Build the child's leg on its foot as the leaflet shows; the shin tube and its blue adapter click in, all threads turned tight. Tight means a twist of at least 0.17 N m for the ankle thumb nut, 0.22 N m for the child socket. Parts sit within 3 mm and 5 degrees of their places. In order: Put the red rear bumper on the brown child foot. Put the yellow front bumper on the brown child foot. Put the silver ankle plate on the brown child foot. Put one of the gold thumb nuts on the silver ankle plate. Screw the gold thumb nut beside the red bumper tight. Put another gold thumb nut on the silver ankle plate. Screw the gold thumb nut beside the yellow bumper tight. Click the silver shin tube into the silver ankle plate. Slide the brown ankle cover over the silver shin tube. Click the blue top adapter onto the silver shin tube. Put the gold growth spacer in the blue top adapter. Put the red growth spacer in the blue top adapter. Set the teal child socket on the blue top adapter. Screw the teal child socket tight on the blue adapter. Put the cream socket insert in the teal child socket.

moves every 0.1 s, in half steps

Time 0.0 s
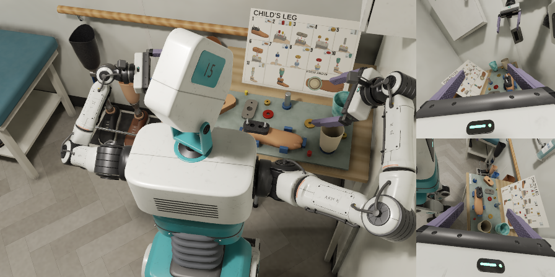C553 R569730454455573551545469584128e582706350 L470742503600507503501531405128e368790459

hold
R499504498497500500500
R501514494490504500500e502500503
R500534487478510501500e508502507
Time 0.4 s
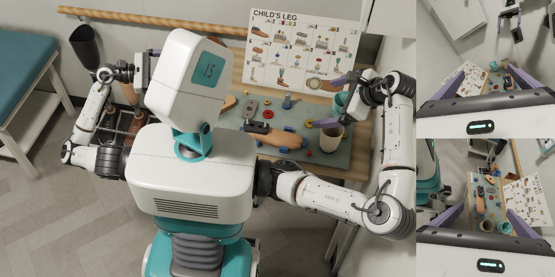C553 R569732453456575550546471584128e583706350 L470742503600507503501531405128e368790459

R500552477468516501500e512502509
R506564468459524498500e515502514
R513570460451530494500e518502517
R518572457450534490500e518500521
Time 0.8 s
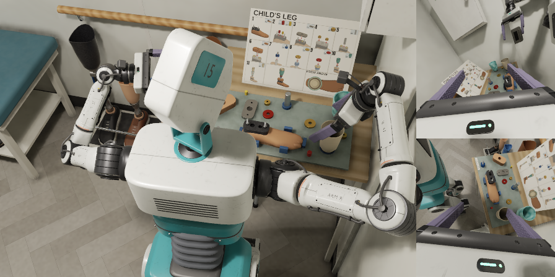C553 R571747445466589529563499578128e586706353 L470742503600507503501531405128e368790459

R523566458453538488500e517500520
R503500500500500500500
hold
hold
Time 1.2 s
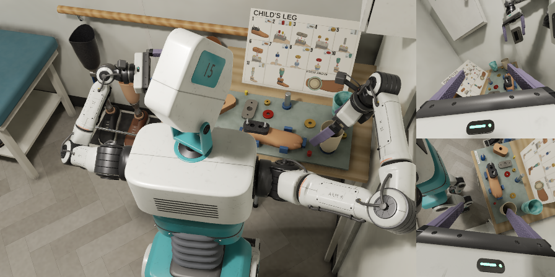C553 R571749444467591526565501576128e586706354 L470742503600507503501531405128e368790459

hold
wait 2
B500500492
B500500477
B500500460
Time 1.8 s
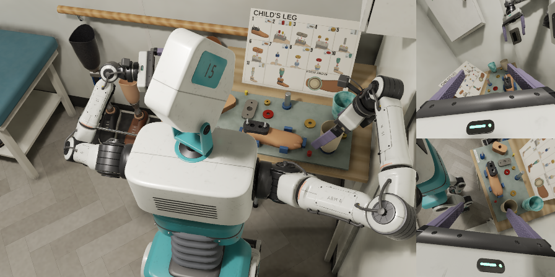C553 R573749440468591528568501573128e585706351 L475742503600507499497531405128e370790462

R500500497 L503500500 B500500452
B500500456
L500500500 B500500470
B498500488
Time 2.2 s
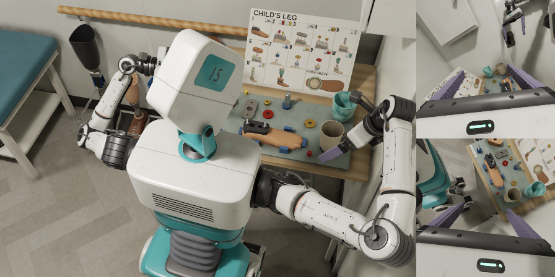C553 R578749428472591531576501565128e578706337 L487742503599507487486531406128e379790475

R500500503 L497500500 B489500496
B474500495
B459500489
R498498494 B449501486
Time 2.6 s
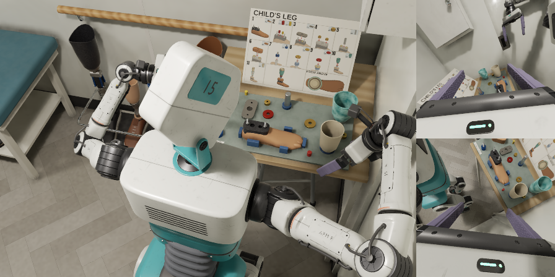C553 R574749413472591532577501563128e574706325 L485742490599507485483531406128e378790467

B446501485
B450501486
B459500488
B472500492
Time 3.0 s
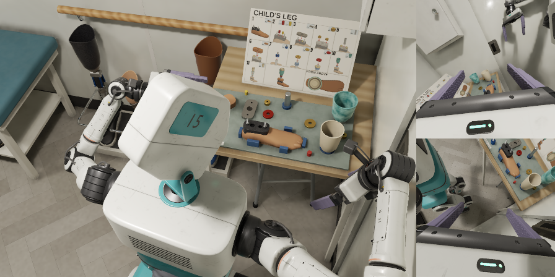C553 R567749390474591533580501560128e563706300 L482742469598507481480531407128e373790451

B488500497
hold
hold
hold
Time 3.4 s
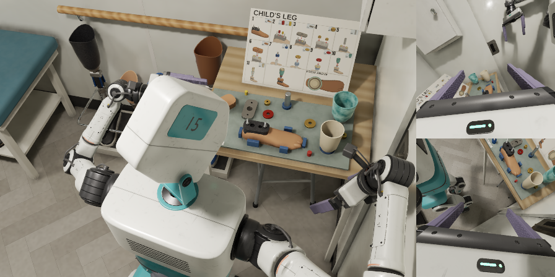C553 R567749389474591533580501560128e561706297 L481742469598507481480531407128e372790448

hold
hold
hold
B500500502
B500500509
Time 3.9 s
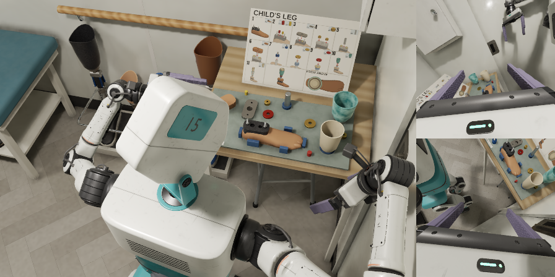C553 R567749389474591533580501560128e562706297 L481742469598507481480531407128e372790448

B500500519
B500500529
L498500501 B500500539
R500500503 B500500548
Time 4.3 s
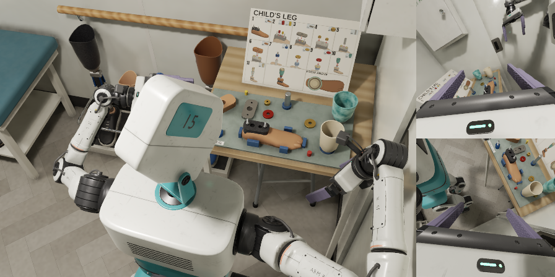C553 R564749400471591530573501568128e567706306 L470742470599507491490531405128e365790441

B500500556
B500500562
L499500498 B500500568
B500500573
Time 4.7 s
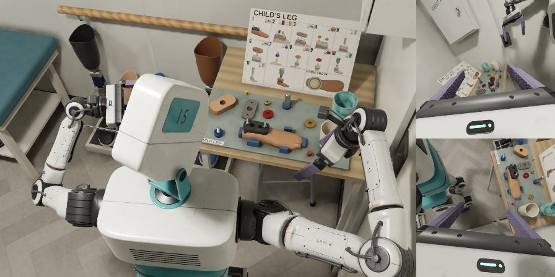C553 R555749419465591524558501581128e576706327 L449742470599507511509531405128e353790421

B500500576
B500500578
L500500500 B500500578
B500500577
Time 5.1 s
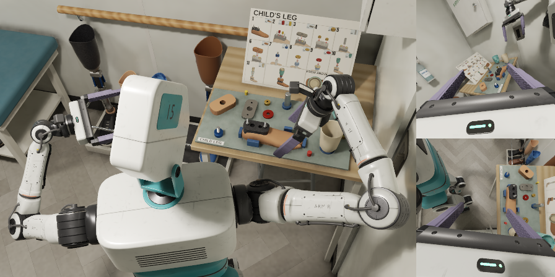C553 R539749440461591514537501593128e581706356 L424742463594507535531531410128e342790393

B500500574
B500500570
B500500565
B500500559
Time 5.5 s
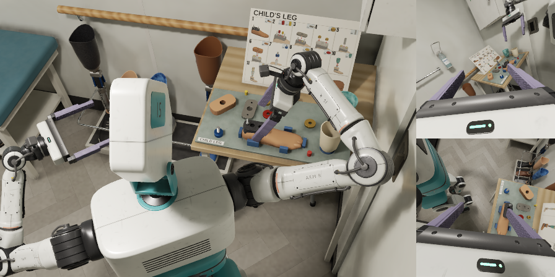C553 R521749454458591506517501599128e580706382 L403742453584507554549531419128e338790366

B500500552
B500500543
B500500533
R502500499 L501500502 B500500523
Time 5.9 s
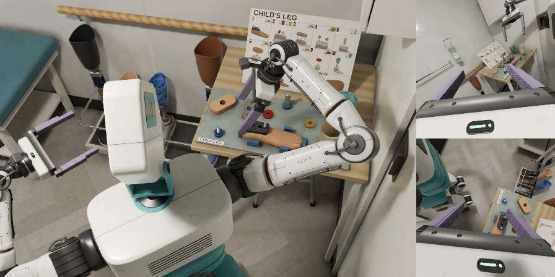C553 R509749461458591501505501600128e577706398 L393742445577507564559531425128e339790349

B500500514
R502500499 L501500502 B502500505
B512500500
L501500502 B526500499
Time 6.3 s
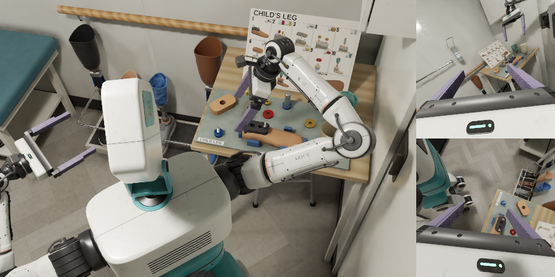C553 R507748464458591501503501600128e575706402 L391742447576507565560531426128e339790348

B540500499
B550500499
B556500500
B557500500
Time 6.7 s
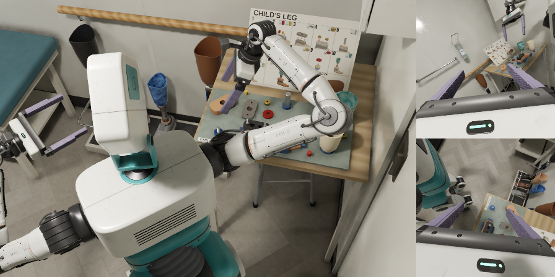C553 R497749481458591501504501600128e565706420 L381742464576507565560531426128e329790367

B554500500
B546500500
B534500500
B519500499
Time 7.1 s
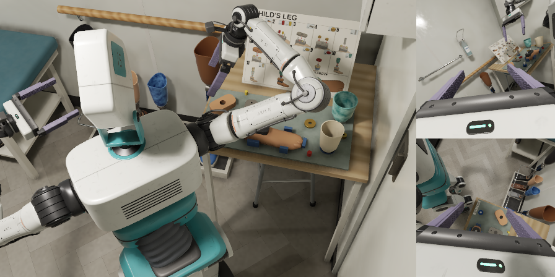C553 R487749501458591500503502600128e555706438 L371743484576507564560531426128e319790385

B505500498
B499500493
B498500485
B500500475
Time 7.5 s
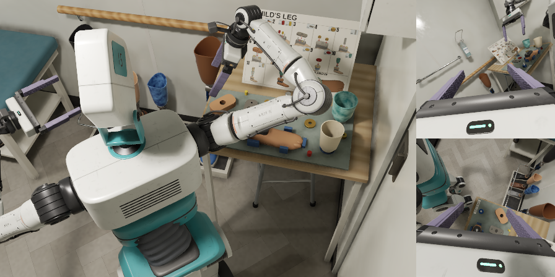C553 R490749499458591502507501600128e555706436 L373742486578507562557531424128e318790389

R501500502 B501500465
B501500456
R502500499 L503500500 B500500449
B500500443
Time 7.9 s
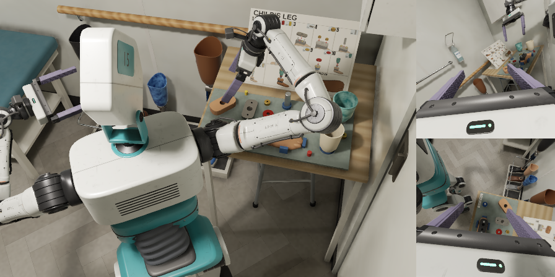C553 R503749491459591508521501598128e559706421 L386742495586507550546531417128e317790405

B500500436
B500500431
B500500427
R502500499 L500500500 B500500424
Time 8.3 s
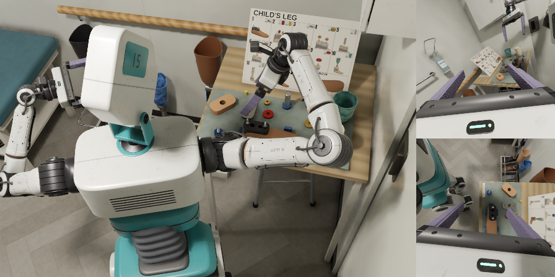C553 R521749475461591517542501591128e560706396 L407742504595507530527531409128e320790431

B500500421
B500500420
B500500421
L500500500 B500500423
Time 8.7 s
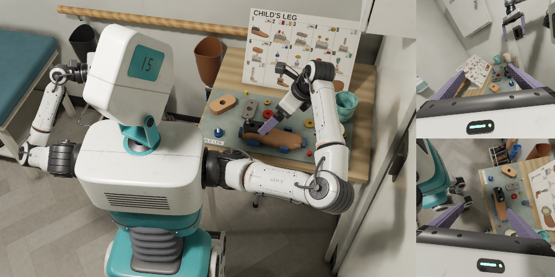C553 R536749453466591526562501578128e555706367 L433742509600507506504531405128e331790459

B500500425
L500500500500500500500 B500500428
B500500433
B500500439
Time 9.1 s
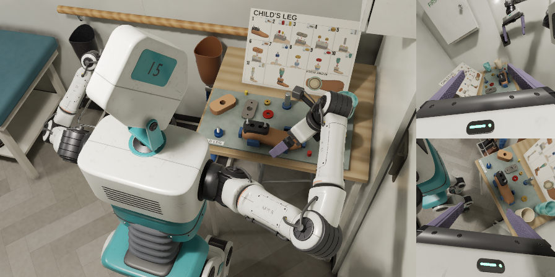C553 R544749434472591532576501565128e544706342 L454742509599507487485531406128e346790482

B500500446
L498500501 B500500453
R498500501 B500500461
B500500469
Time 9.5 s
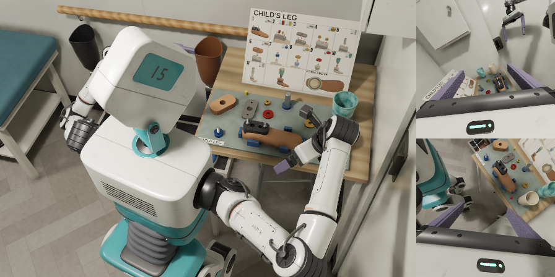C553 R548749417477591536586501552128e534706328 L471742505595507471470531410128e359790495

R500500503 B500500478
L498500501 B500500488
hold
L497500500
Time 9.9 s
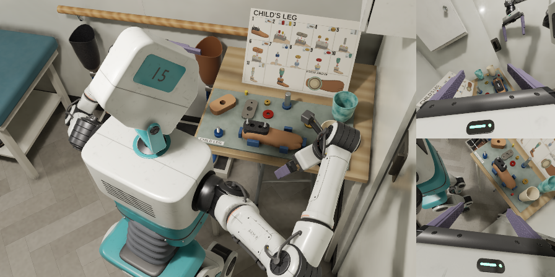C553 R548749414478591536587501549128e531706324 L474742504595507468468531411128e363790499

hold
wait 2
R500498500 L500498500
R500486500e500486500 L500486500e500486500
R500470500e500470500 L500470500e500470500
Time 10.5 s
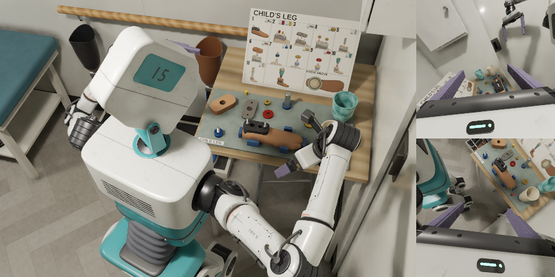C553 R548747414478591536587501549128e531705324 L474741504595507468468531411128e363789499

R500458500e500460500 L500458500e501458502
R500450500e501456502 L500450500e502454506
R500452500e501458502 L500452500e501454504
R500460500e500460500 L500460500e500460500
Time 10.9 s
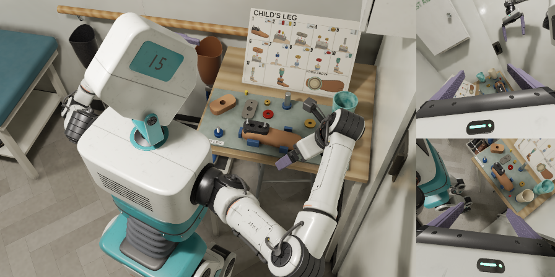C553 R548737414478591536587501549128e531696324 L474731504595507468468531411128e363779500

R500460500e500460500 L500462500e500462500
R500462500e500462500 L500462500e499462498
R500472500e500464497 L500472500e498466494
Re499478496 L500488500e498482491
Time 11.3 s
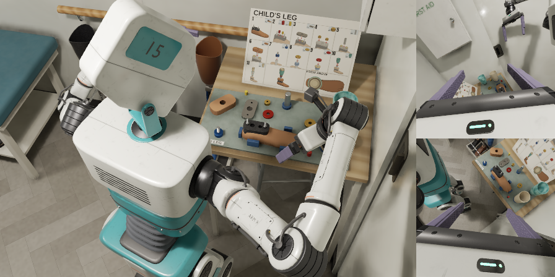C553 R548729414478591536587501549128e531687324 L473723504595507468468531411128e363770499

hold
R500500500
hold
hold
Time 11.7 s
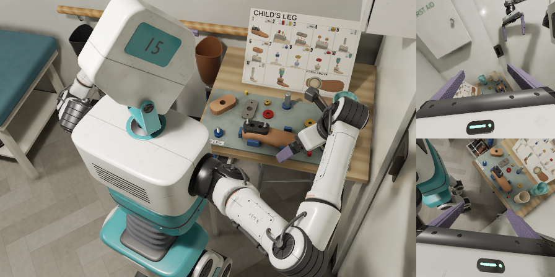C553 R548729414478591536587501549128e531686324 L473723504595507468468531411128e363770499

hold
R501500502500502500500
R504504499500504503500e506506501
R509508498496508505500e513512500
R513512500496514508500e521516502
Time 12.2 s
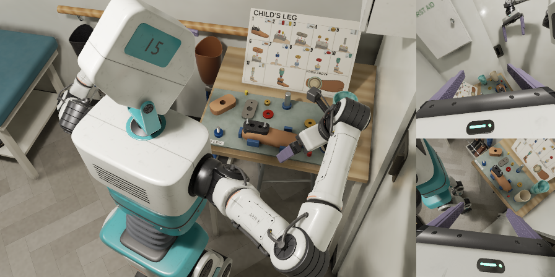C553 R549730414478591536589504546128e532688324 L473723504595507468468531411128e363770499

R517516502494518509500e527520502
R520520503493524510500e532528503
R525526504491528514500e536534505
R526532505489530516500e542538509
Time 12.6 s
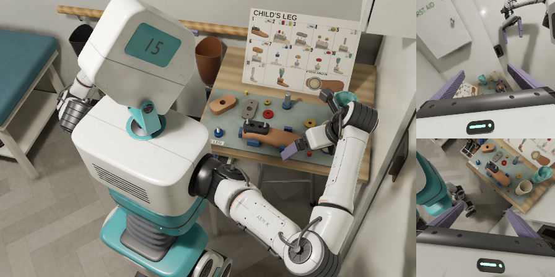C553 R553734414476590535595514529128e539693325 L473723504595507468468531411128e363770499

R527538510488534517500e547544512
R528542514485538516500e550548517
R529546518482540519500e552550523
R527550522480544517500e553552530
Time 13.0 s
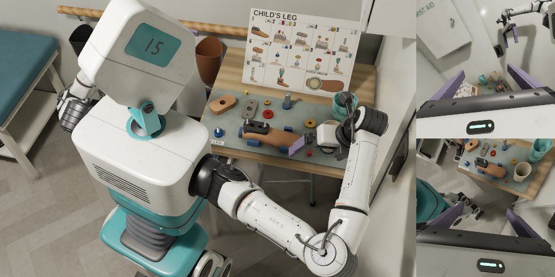C553 R559744417473591532596529500128e550704329 L473723504595507468468531411128e363770499

R525554526478546517500e552552536
R524556532478546517500e551550544
R522558539475548516500e551554552
R517560542472548513500e550556557
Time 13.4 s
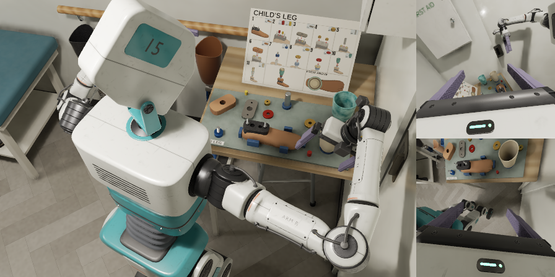C553 R565756424471592526584538461128e562716339 L473723504595507468468531411128e363770499

R512558549473548510500e545554564
R507556552473550508500e539550568
R504556555472550503500e536548571
R500552557474548499500e531538577
